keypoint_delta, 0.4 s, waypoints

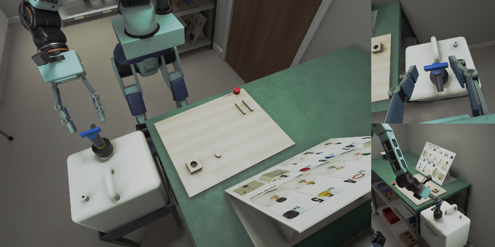R -296 435 328, 29 72 -64, -89 -5 -45, 69. Base. Camera 597, -3 81 58, 100 3 0

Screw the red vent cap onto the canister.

R568489475458536532533501509 B500500500
